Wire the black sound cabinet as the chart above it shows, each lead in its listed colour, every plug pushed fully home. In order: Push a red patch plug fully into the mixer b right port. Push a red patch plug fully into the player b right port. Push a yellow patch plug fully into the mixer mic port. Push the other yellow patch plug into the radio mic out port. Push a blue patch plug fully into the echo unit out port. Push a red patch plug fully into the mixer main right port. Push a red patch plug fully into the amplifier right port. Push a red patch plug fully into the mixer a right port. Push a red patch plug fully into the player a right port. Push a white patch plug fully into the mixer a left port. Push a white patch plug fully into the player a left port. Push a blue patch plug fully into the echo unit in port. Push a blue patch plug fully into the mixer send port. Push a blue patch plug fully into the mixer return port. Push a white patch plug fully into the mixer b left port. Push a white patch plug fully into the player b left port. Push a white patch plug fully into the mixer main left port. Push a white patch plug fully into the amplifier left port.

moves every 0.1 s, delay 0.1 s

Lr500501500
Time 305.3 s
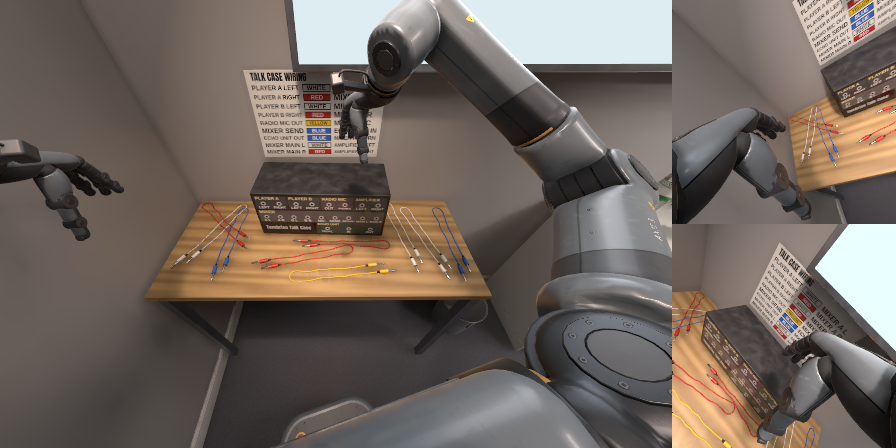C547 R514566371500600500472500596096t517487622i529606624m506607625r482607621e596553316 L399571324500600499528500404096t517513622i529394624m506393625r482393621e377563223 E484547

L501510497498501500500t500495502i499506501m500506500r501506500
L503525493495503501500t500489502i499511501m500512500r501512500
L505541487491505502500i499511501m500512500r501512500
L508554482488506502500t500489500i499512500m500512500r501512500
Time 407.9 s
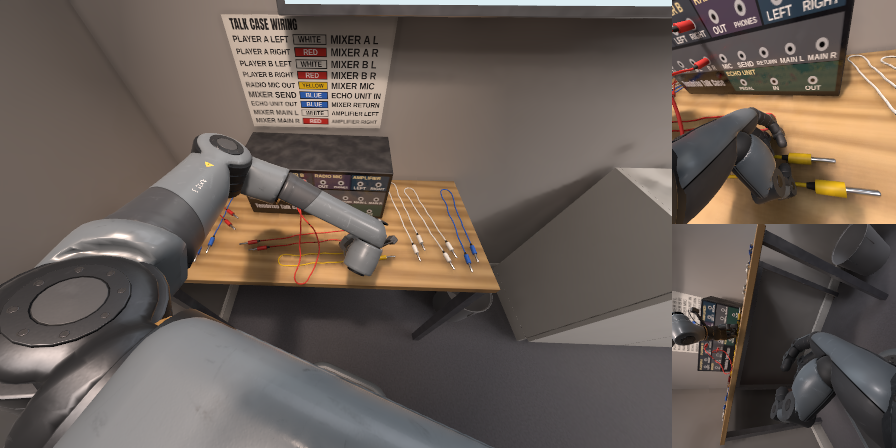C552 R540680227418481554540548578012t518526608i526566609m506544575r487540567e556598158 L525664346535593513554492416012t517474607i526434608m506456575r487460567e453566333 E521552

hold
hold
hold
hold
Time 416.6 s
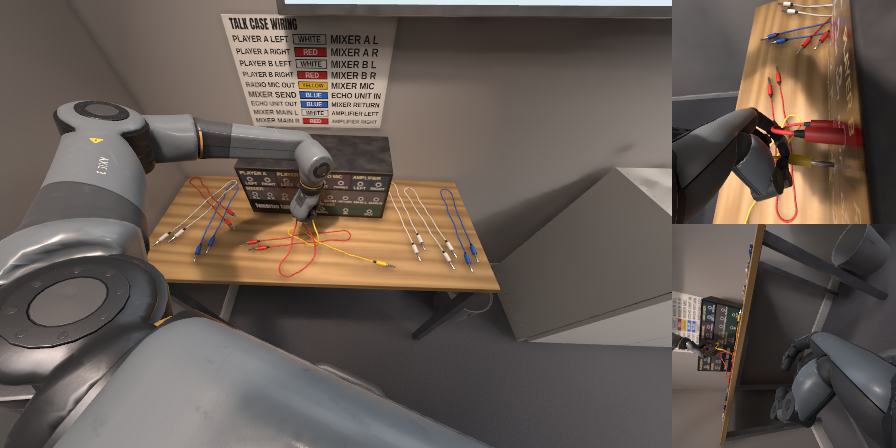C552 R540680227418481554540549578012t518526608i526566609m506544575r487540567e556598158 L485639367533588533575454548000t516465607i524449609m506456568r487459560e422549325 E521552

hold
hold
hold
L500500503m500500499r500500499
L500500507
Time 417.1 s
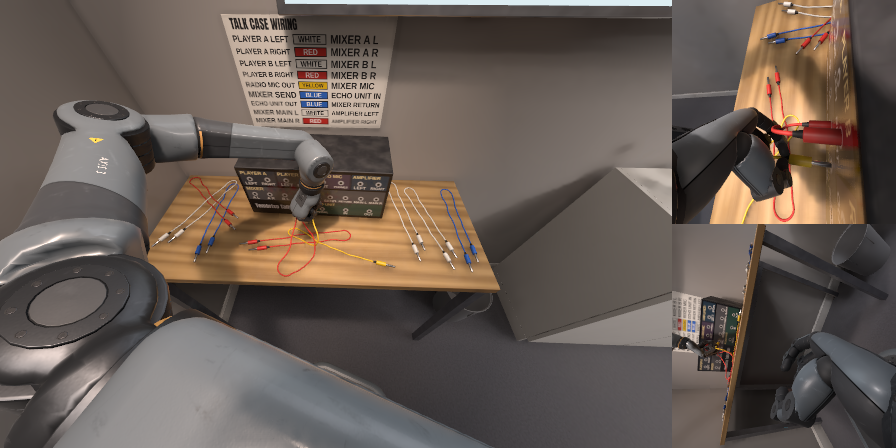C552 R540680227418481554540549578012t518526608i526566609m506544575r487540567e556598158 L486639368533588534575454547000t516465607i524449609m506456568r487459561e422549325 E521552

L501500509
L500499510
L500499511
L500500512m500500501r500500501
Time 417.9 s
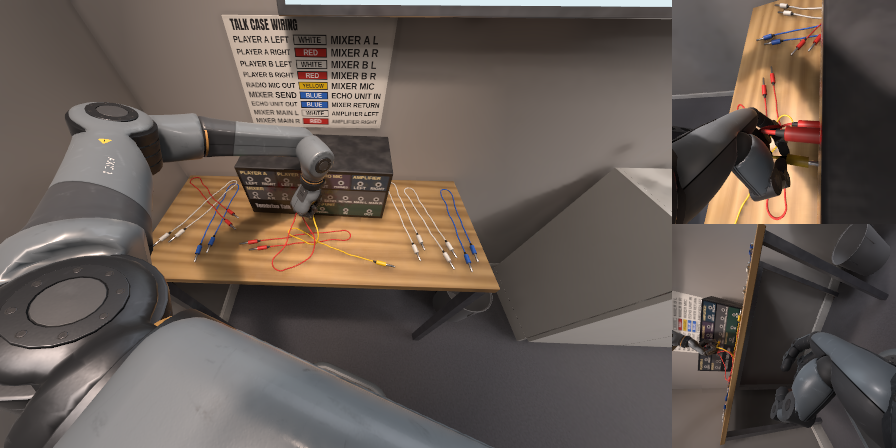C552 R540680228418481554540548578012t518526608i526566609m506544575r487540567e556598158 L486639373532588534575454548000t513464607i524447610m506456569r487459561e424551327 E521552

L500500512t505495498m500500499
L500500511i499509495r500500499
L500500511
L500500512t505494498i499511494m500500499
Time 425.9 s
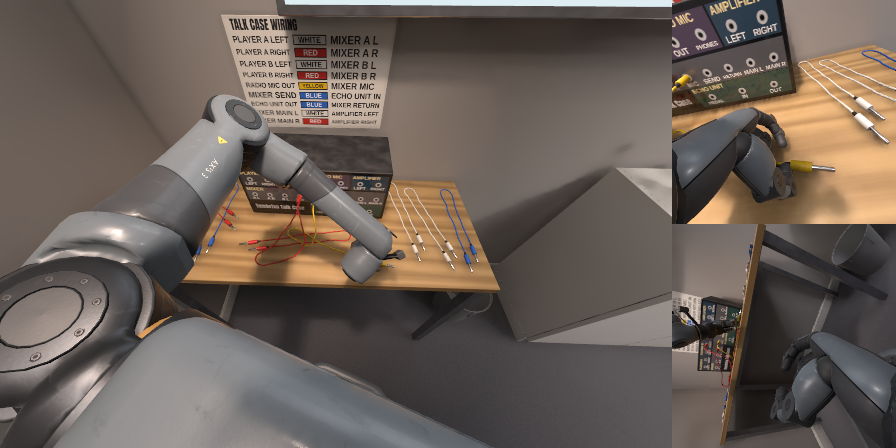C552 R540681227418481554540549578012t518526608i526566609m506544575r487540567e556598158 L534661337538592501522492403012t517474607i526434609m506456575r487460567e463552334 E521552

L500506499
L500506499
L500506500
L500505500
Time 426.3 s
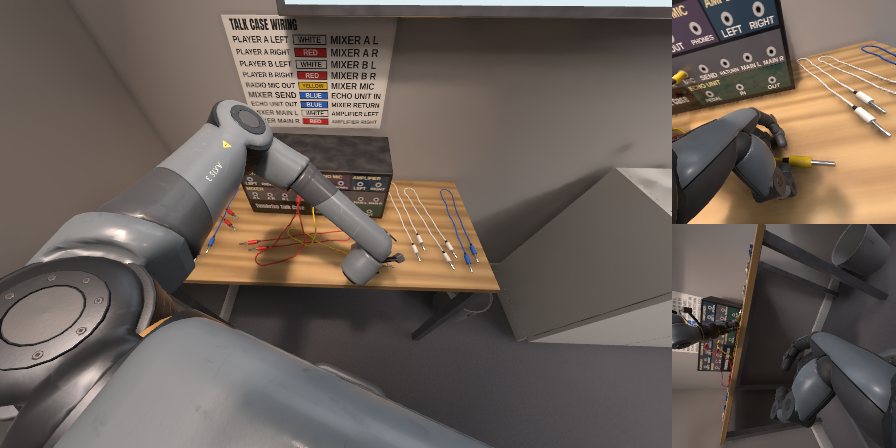C552 R540681227418481554540549578012t518526608i526566609m506544575r487540567e556598158 L534663336537593501521492403012t517474607i526434609m506456575r487460567e464554334 E521552

L500505500
L500506500
L500500500t500500501
Lt500500501i500502500r500500499
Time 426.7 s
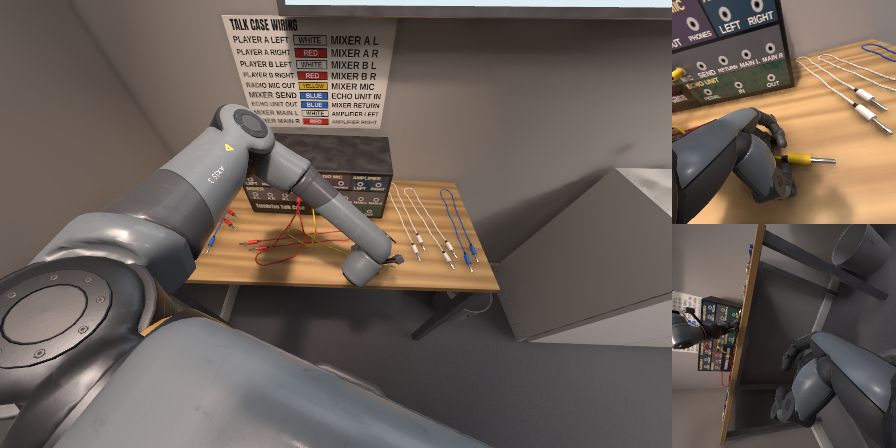C552 R540681227418481554540548578012t518526608i526566609m506544575r487540567e556598158 L534665337538593501521492403012t517474606i526434608m506456575r487460567e465555334 E521552

Lt501497499i500505498m500500497r500500497
Lt501493498i500508497
Lt501493498m500500497r500500497
Lt500494499i499505499m500500497r500500497
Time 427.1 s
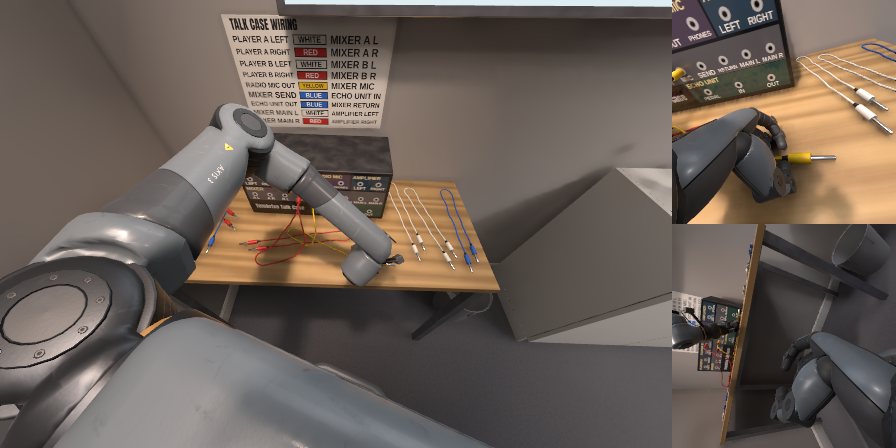C552 R540681227418481554540549578012t518526608i526566609m506544575r487540567e556598158 L534665336537593501521492403003t518468606i525441606m506456572r487459564e465555334 E521552

Lt499505502i500493503m500500503r500500503
hold
hold
Lt500504501
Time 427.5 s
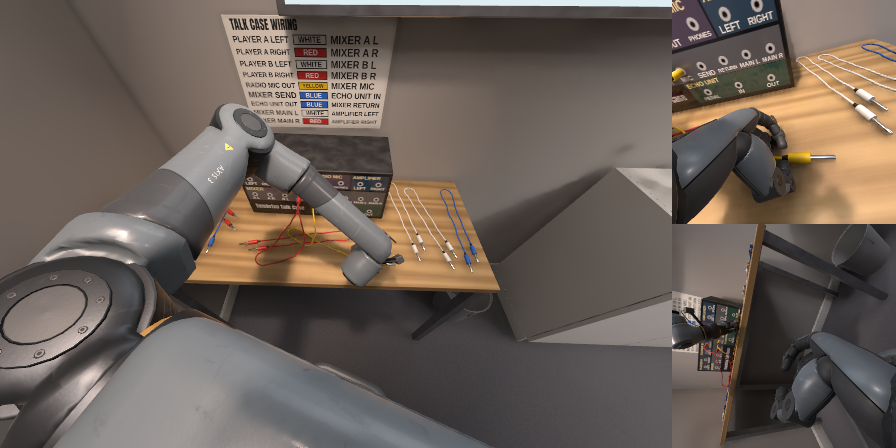C552 R540681227418481554540549578012t518526608i526566609m506544575r487540567e556598158 L534664336538593501521492403009t517471607i526436609m506456574r487460566e465555334 E521552

hold
Lt500503501
hold
Lt500497501i500504500
Li500505500
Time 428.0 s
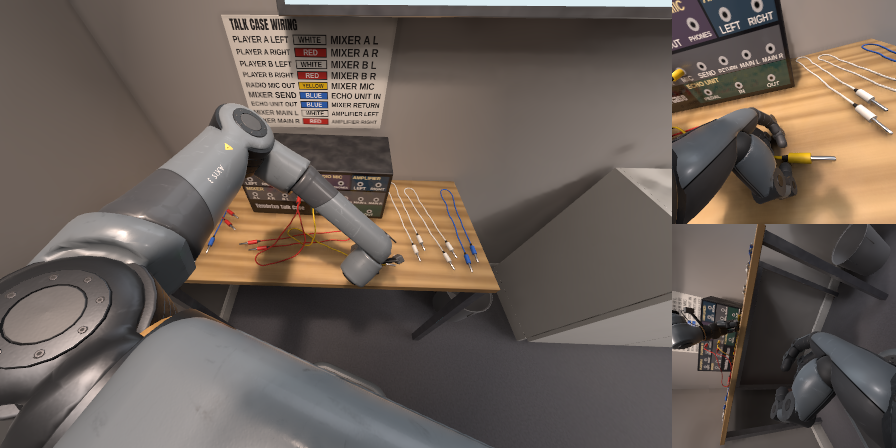C552 R540681227418481554540549578012t518526608i526566609m506544575r487540567e556598158 L534664336537593501521492403012t518474607i526434609m506456575r487460567e465555334 E521552

Lt500496500
Lt499497500i499505500
Lt499497500i499505500
Li499505500
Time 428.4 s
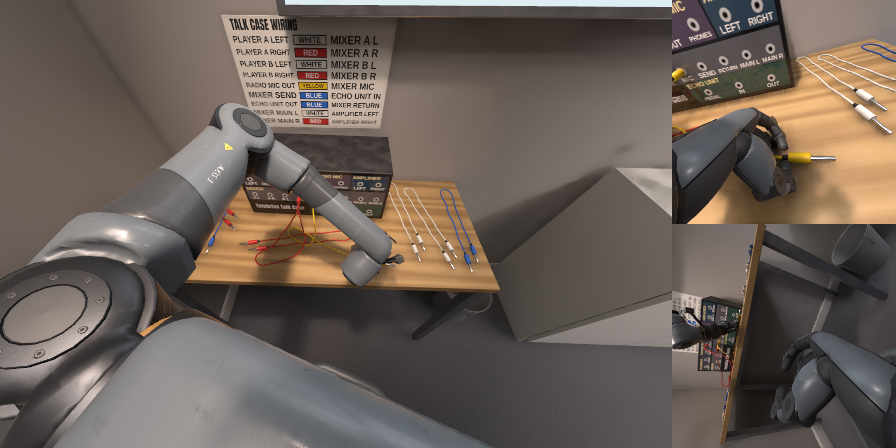C552 R540681227418481554540548578012t518526608i526566609m506544575r487540567e556598158 L534664336538593501521492403006t518470607i525440609m506456575r487459567e465555334 E521552

Lt500498500i500505500
Lt500497500i500505500
Lt500496500i500505500
Li500505499
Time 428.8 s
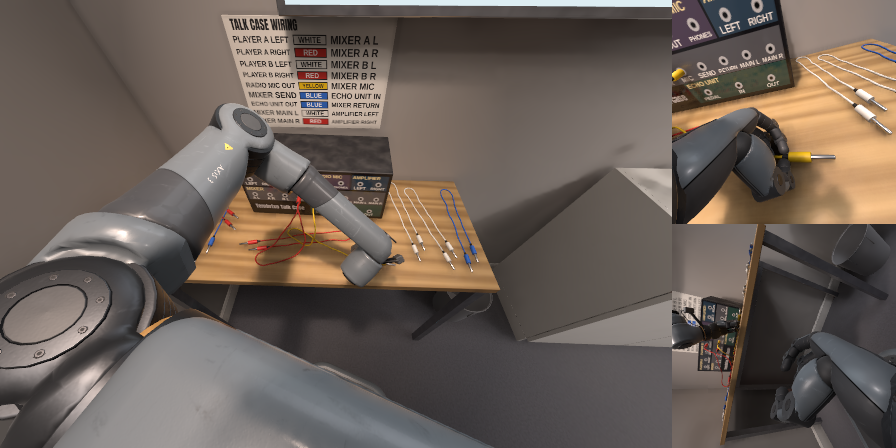C552 R540681227418481554540548578012t518526608i526566609m506544575r487540567e556598158 L534664336537593501521492403000t518468607i525446609m506456575r487459567e465555334 E521552

Lt499500500i500501499
Lt500495498i499505497m500500499r500500498
Lt501490496i499509494m500500497r500500497
Lt501488495i499511493
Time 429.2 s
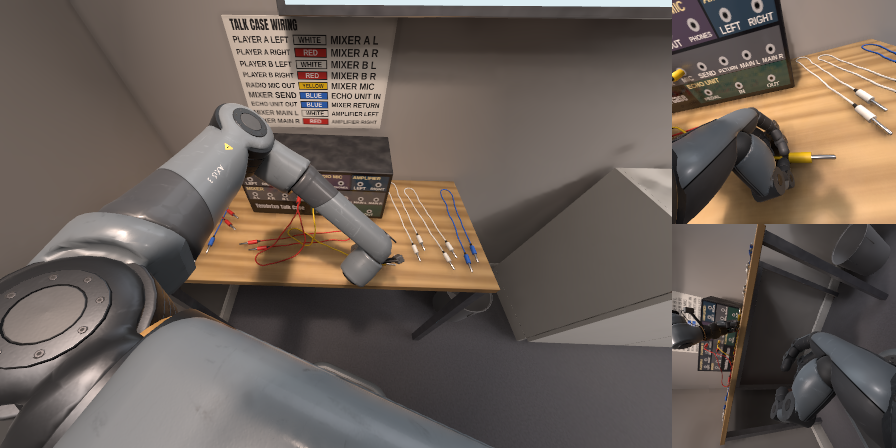C552 R540681227418481554540549578012t518526608i526566609m506544575r487540567e556598158 L534664336538593501521492403000t518466607i524448609m506456575r487459567e465555334 E521552

Lm500500497r500500497
Lm500500497r500500497
Li499510494m500500497
Lm500500497r500500497
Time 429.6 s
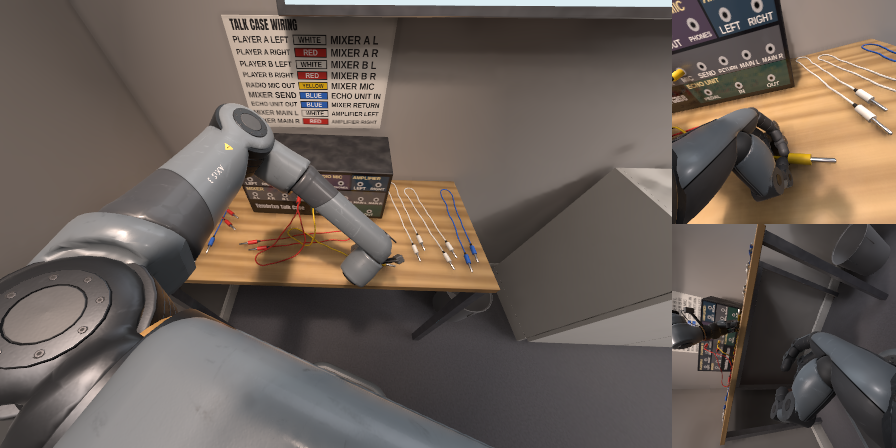C552 R540681227418481554540549578012t518526608i526566609m506544575r487540567e556598158 L534664336537593501521492403000t517465607i524450608m506456570r487459562e465555334 E521552

Lm500500497
L500495500
L499484500t502493498i500506497m500500497r500499498
L500471500500497499500t502494498
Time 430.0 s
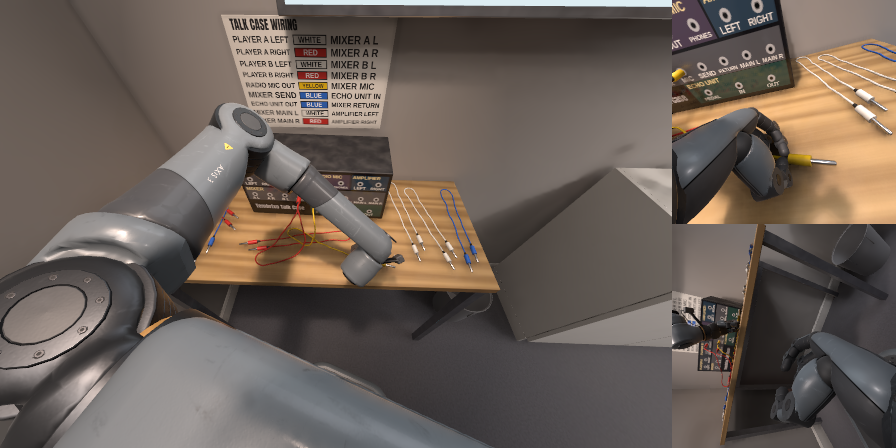C552 R540681227418481554540549578012t518526608i526566609m506544575r487540567e556598158 L534664336537593501521492403000t516465607i524450608m506456567r487459560e464554334 E521552

L499461499499489499500t502495498i500505497
L500455498499482500500t502495498i500504497
L500452498500478500500m500500501r500500501
L500450498500476500500m500500502
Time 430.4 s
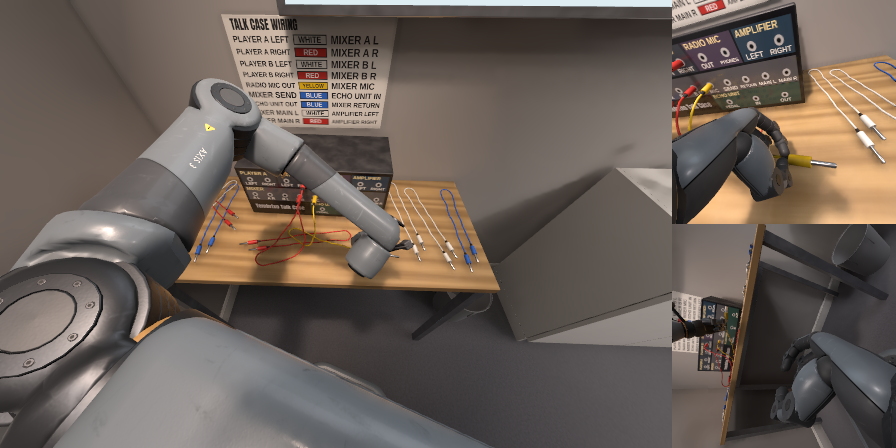C552 R540681227418481554540548578012t518526608i526566609m506544575r487540567e556598158 L534648336538592506535492407000t516465607i524450609m506456565r487458558e462546334 E521552

L500449498499475500500m500500503r500500502
L499449498499475500500m500500503r500500502
L497450500500476501500
L493451502500476501500m500500502r500501502
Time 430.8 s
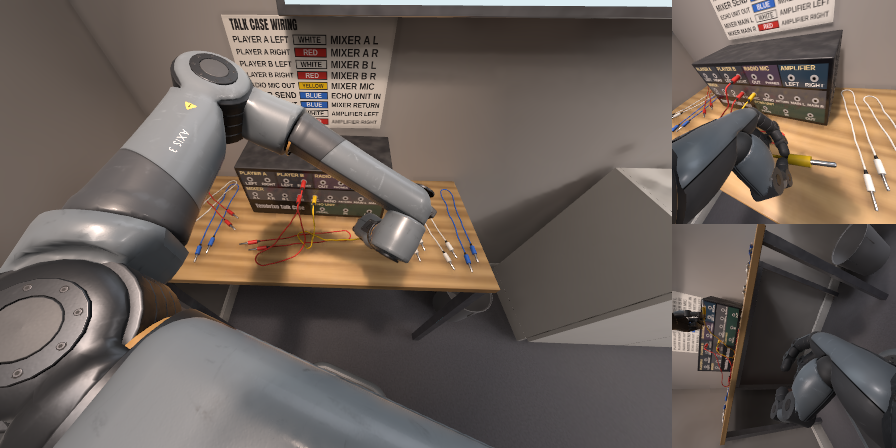C552 R540681227418481554540549578012t518526608i526566609m506544575r487540567e556598158 L533626336533592518566491425000t516465607i524450609m506456568r487458560e462538333 E521552

L486455506499476500500
L479461510497476498500
L473473513493478495500
L468484515489480492500
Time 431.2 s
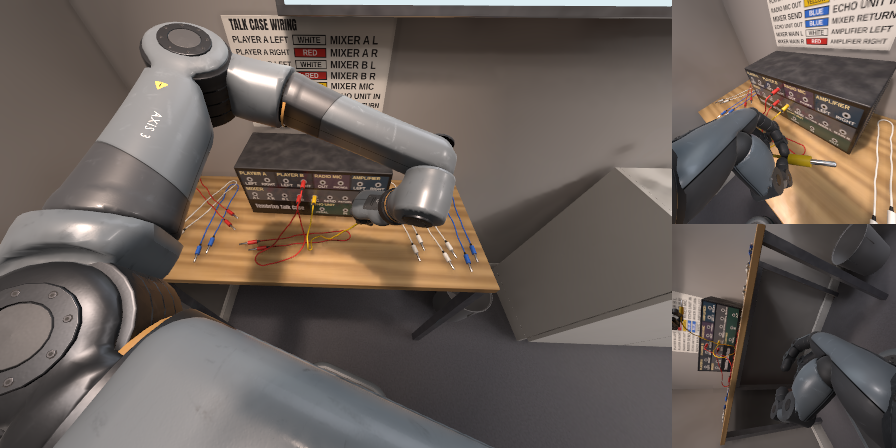C552 R540681227418481554540549578012t518526608i526566609m506544575r487540567e556598158 L527607339526593527587490453000t516465607i524450609m506456570r487459562e458531332 E521552

L465491515488481490500i500505497e452500494
L464494514489482489500m500500499e451500490
L464496512490482488500t502494498i499506497m500500498r500499498e450501486
L464498509491482487500m500500497r500500497
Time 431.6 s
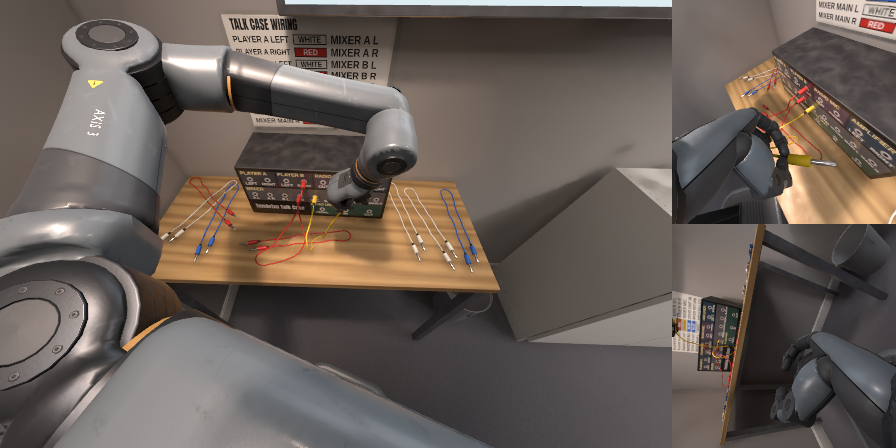C552 R540681227418481554540549578012t518526608i526566609m506544575r487540567e556598158 L513602345532593520594472482000t516465607i524450609m506456570r487459562e439530329 E521552

L463499508492482487500m500500497r500500497
L465503508493482487500t502495498i500505497m500500497r500499497
L469512509494482486500
L477521510495482486500m500499500r500499500
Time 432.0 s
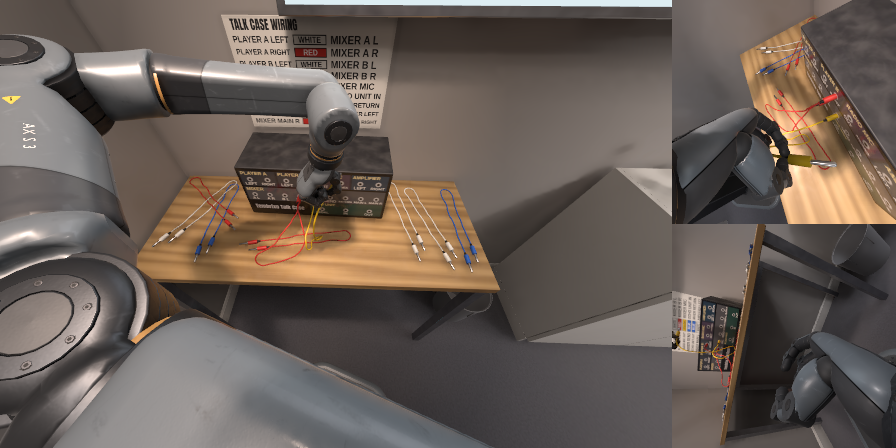C552 R540681227418481554540548578012t518526608i526566609m506544575r487540567e556598158 L496602349546587521586451516000t516465608i524450609m506456566r487458558e414533317 E521552

L489529510495482486500
L498532509497483486500m500500502r500500502
L501530509498485487500
L501526507499489490500m500501502r500501502
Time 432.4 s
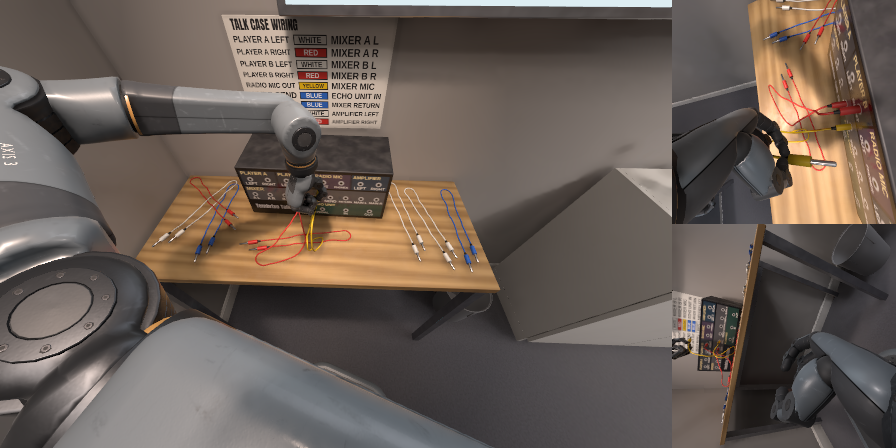C552 R540681227418481554540549578012t518526608i526566609m506544575r487540567e556598158 L492614353556577529567437539000t516465608i524450609m506455567r487458559e408537314 E521552

L500523506500494495500
L500517505500498498500m500500502r500501502
L501509503
hold
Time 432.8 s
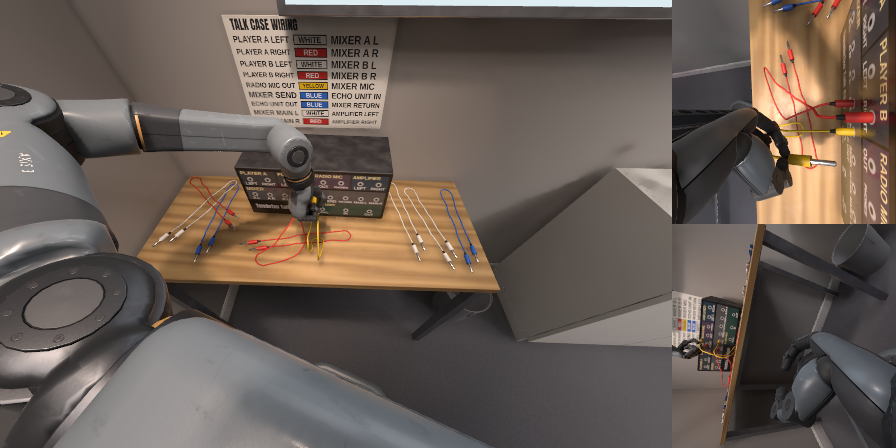C552 R540681227418481554540549578012t518526608i526566609m506544575r487540567e556598158 L493622356559573533558432545000t516465608i524450609m506456568r487459561e409540314 E521552

Lm500500499r500500499
hold
Lm500500498r500499498
hold
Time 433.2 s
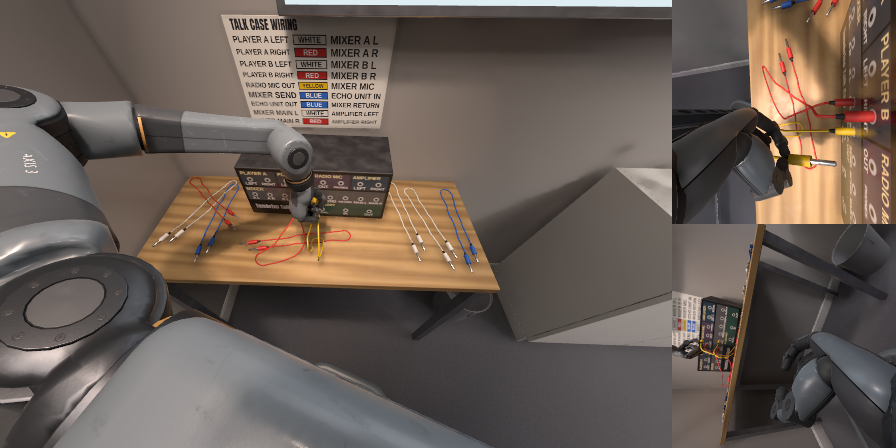C552 R540681227418481554540549578012t518526608i526566609m506544575r487540567e556598158 L493623356559573533558432545000t516465608i524450609m506456568r487459561e409541315 E521552

L501501503499499500500
L503502507498498499500
L504504511497498499500
L504504513497499499500e510501508
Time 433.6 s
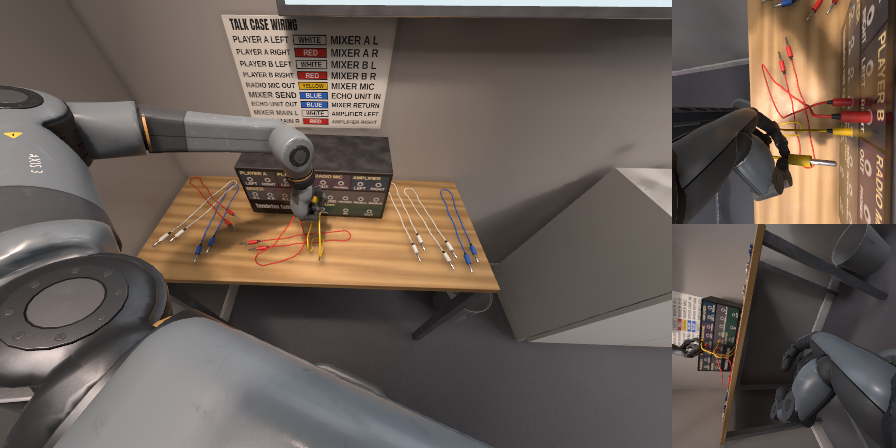C552 R540681227418481554540548578012t518526608i526566609m506544575r487540567e556598158 L494624358559573533557433547000t516465608i524450609m506456567r487458560e409541315 E521552

L504504513498499500500e510500508
L504503511499499500500e508505507
L502502510e504505504
L500500509e504502503
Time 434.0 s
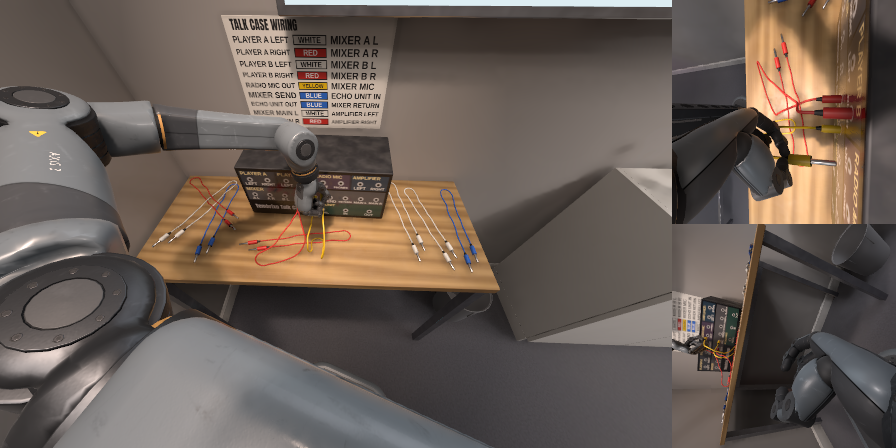C552 R540681227418481554540549578012t518526608i526566609m506544575r487540567e556598158 L495626363559574531556434550000t516465608i524450609m506456567r487458560e413543319 E521552

L499499508
L500498507
L499497505
L497495503500500501500
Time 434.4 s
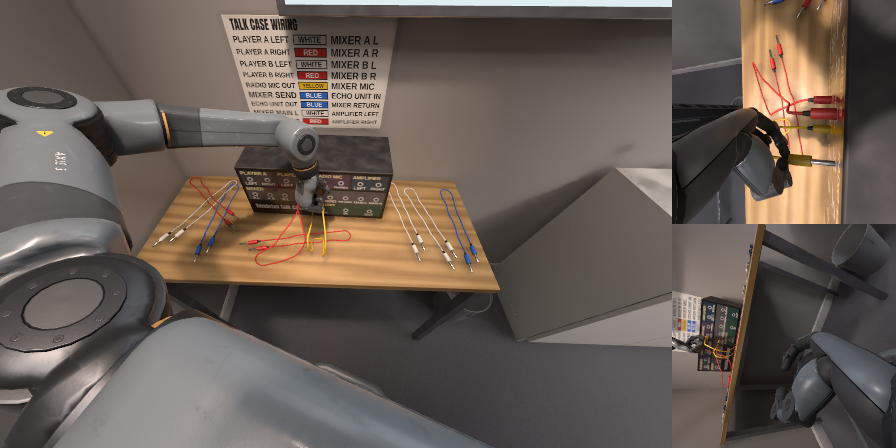C552 R540681227418481554540549578012t518526608i526566609m506544575r487540567e556598158 L495625367559574531556434550000t516465608i524450609m506456567r487458560e414543320 E521552

L495494502
L495494501
L497496500500499501500
hold
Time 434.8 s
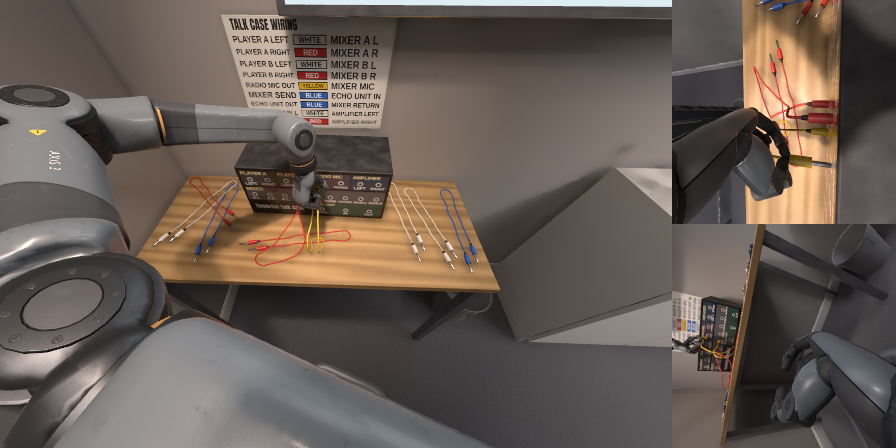C552 R540681227418481554540549578012t518526608i526566609m506544575r487540567e556598158 L493623367558575532557435550000t515465608i524450609m506456567r487458560e413542319 E521552

hold
L499500501t503493497i500506496m500499498r500500498
L499500504
L500500508
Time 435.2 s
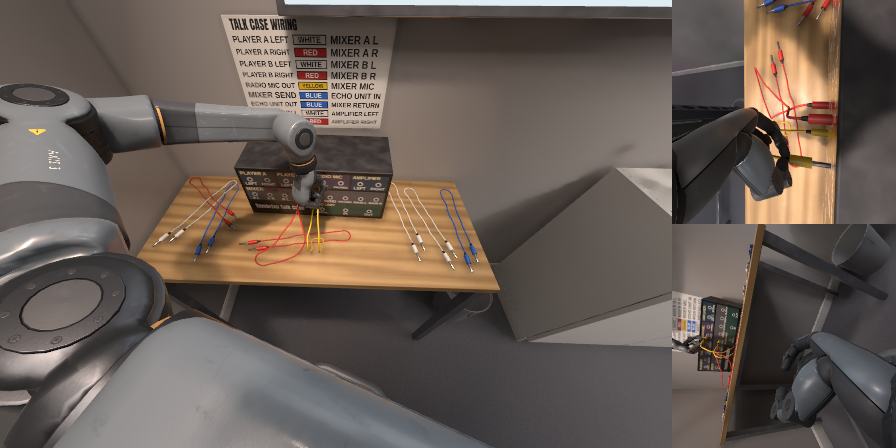C552 R540681227418481554540549578012t518526608i526566609m506544575r487540567e556598158 L493623368558575532557435551000t515465608i524450609m506455566r487458559e413542319 E521552

L501500510m500500498r500499498
L501499513501500500500t503493497i500507495
L500500513t503492496i499509494
L500500512t503491495i499510493
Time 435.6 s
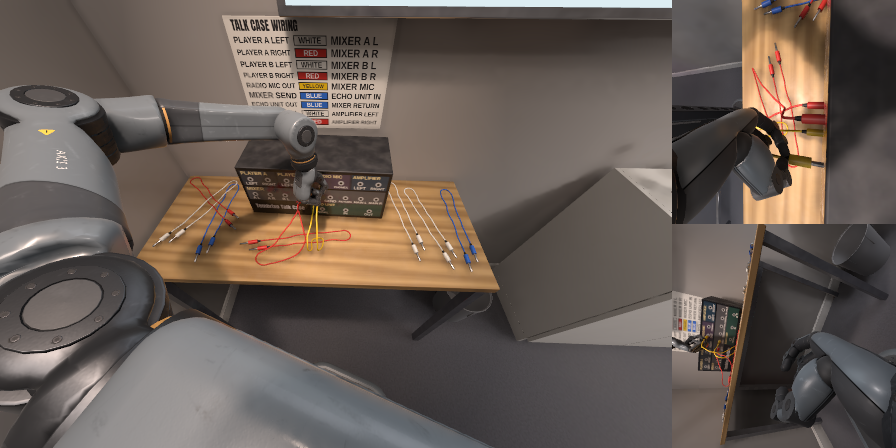C552 R540681228418481554540548578012t518526608i526566609m506544575r487540567e556598159 L493623371557576531557436551000t515464608i524449609m506455564r486457556e415543321 E521552

L500499512t503490495i499511493
L500499512i499512492
L500499514t504489494i499513492
L501499515
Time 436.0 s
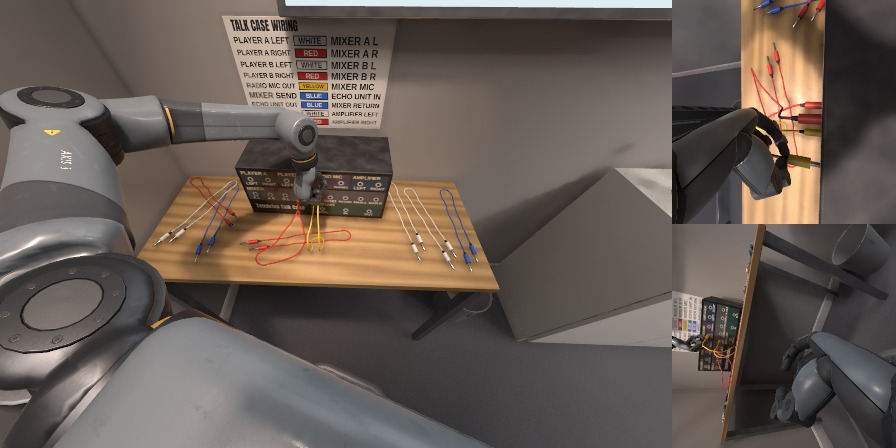C552 R540681228418481554540548578012t518526608i526566609m506544575r487540567e556598159 L493623372557576531557436551000t514463608i524448610m506455564r486457556e416544322 E521552

L501499512502500499500t506489494i499514491
L501499511
L500499511
L501499511
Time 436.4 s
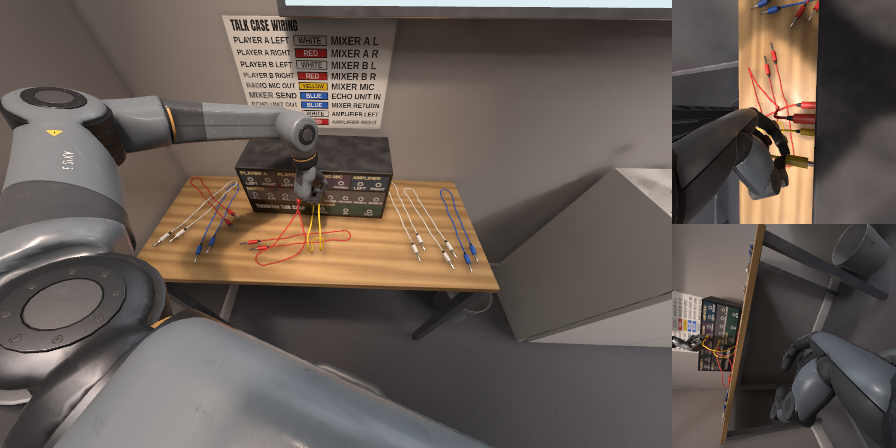C552 R540681228418481554540548578012t518526608i526566609m506544575r487540567e556598159 L493623374557575532557435550000t512462607i524448610m506455564r486457556e416544322 E521552

L501499510501499500500
L500499509
L500499509
L500499509
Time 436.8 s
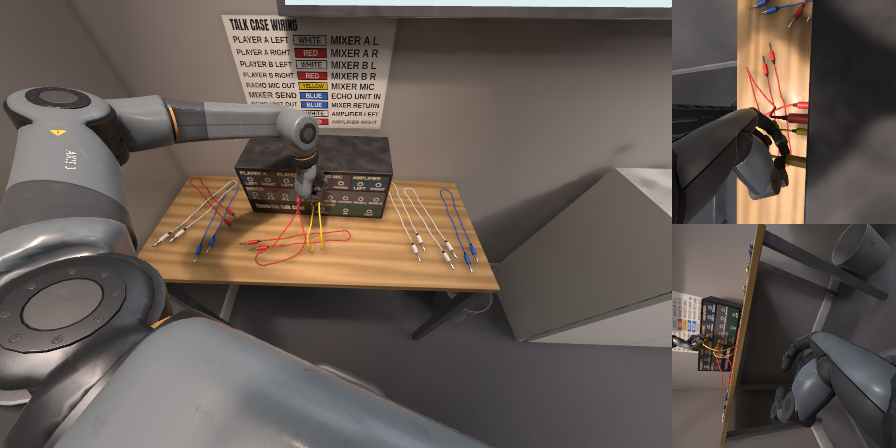C552 R540681227418481554540548578012t518526608i526566609m506544575r487540567e556598158 L494624375557576533557435551000t512462607i524448610m506455564r486457556e417544322 E521552

L500499510
L500499510
L501499511501499499500
L501499512
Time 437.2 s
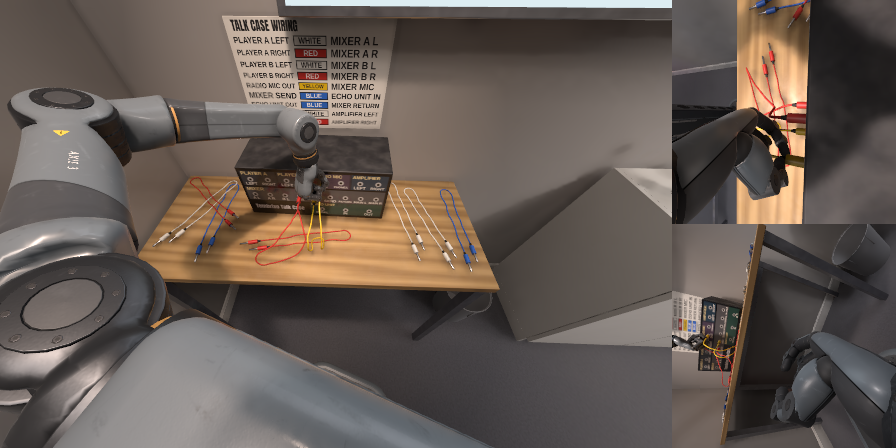C552 R540681228418481554540548578012t518526608i526566609m506544575r487540567e556598159 L494624376557576532557435551000t512462607i524448610m506455564r486457556e417544323 E521552

hold
L500499512
hold
hold
L500501500t507491495i499514490
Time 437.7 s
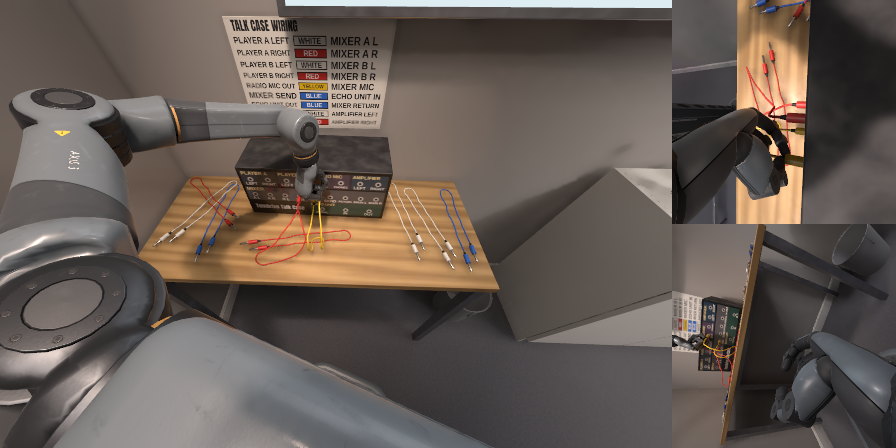C552 R540681228418481554540548578012t518526608i526566609m506544575r487540567e556598159 L494624376557575533556435551000t511461607i524447611m506455564r486457556e417544323 E521552

L501500498t506498498i500505494m500501503r500501503
L501500498t503507501i501492498m500502508r500502508
Lt502511501i501486499m500500507r500501507
Lt503512502i502485500m500500506r500501506
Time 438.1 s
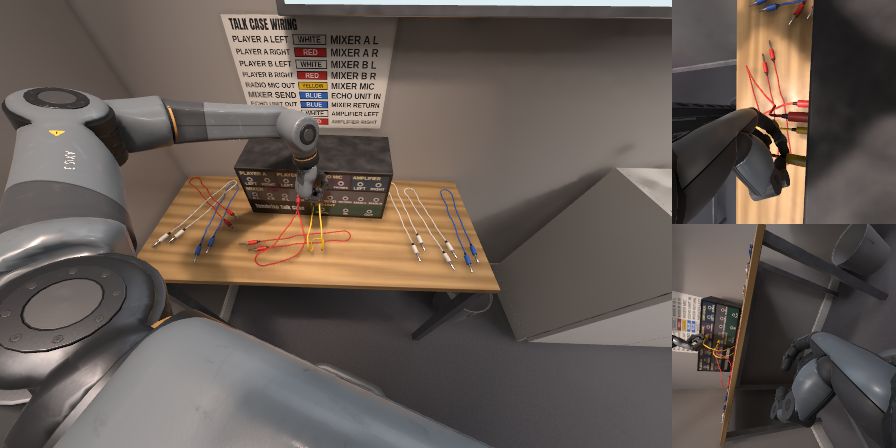C552 R540681227418481554540549578012t518526608i526566609m506544575r487540567e556598157 L494624374557575533556435551000t514464606i525445608m506457569r487459561e417544321 E521552

L499498500t504511502i501491501m500499505r500501504
L493492498t503504500i500497500
L487484492t501500500m500500502
L484478480i500501500
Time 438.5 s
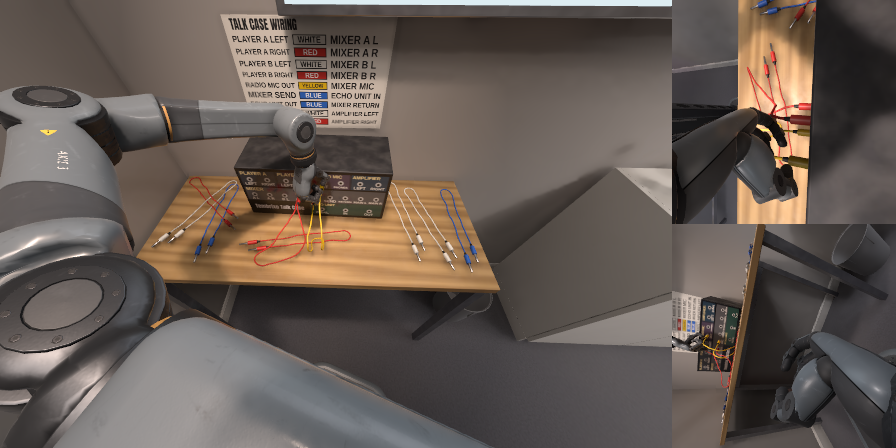C552 R540681227418481554540549578012t518526608i526566609m506544575r487540567e556598157 L491620373557575534556434551014t518475608i526433609m506456575r487460566e413542318 E521552

L484476469
L485477462
L487484459498499500500
L489511459493494503500
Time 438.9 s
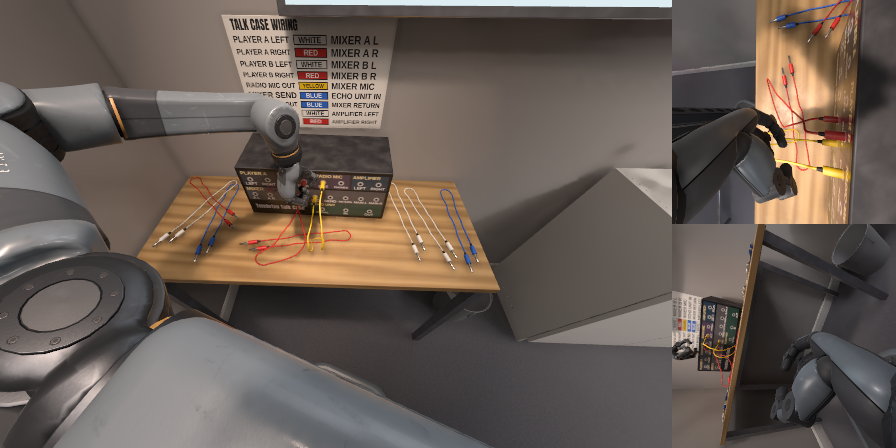C552 R540681227418481554540548578012t518526608i526566609m506544575r487540567e556598158 L485611360557575534556434551012t517474608i526434609m506456575r487460566e406537311 E521552

L489540460487488507500
L489555459484484509500
L488555457485483509500e506514510
L488552451485483509500
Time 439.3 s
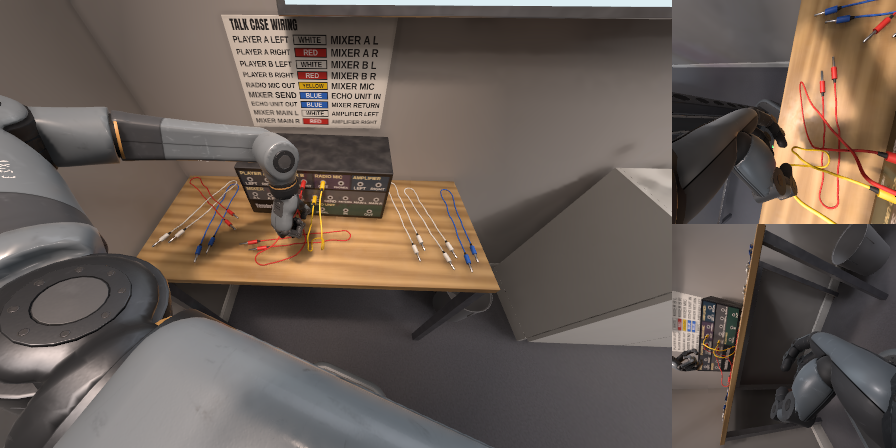C552 R540681227418481554540549578012t518526608i526566609m506544575r487540567e556598158 L480628342543585529550450571012t517474608i526434609m506456575r487460566e403539309 E521552

L488547448485483509500
L489545445485482509500
L491543444486482510500
L493540442485481510500
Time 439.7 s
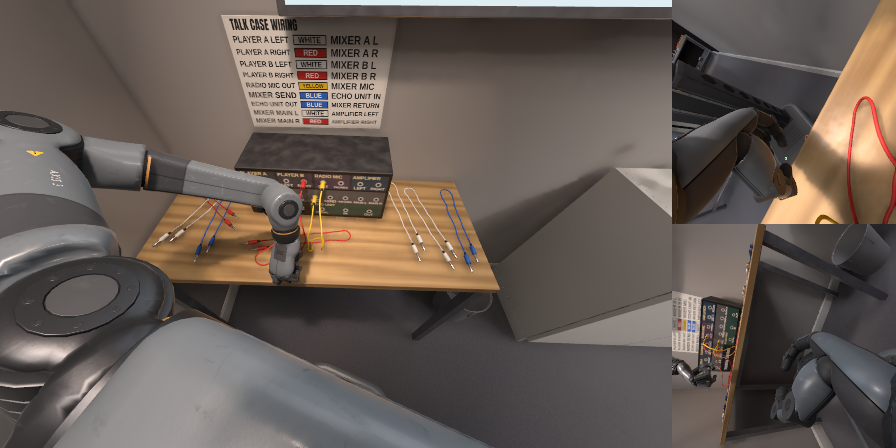C552 R540681227418481554540549578012t518526608i526566609m506544575r487540567e556598158 L475649319524595518533474591012t517474608i526434609m506456575r487460566e406547313 E521552

L494537439485480510500e509526507
L497533437485480510500
L500530436485479510500
L504527435485478511500
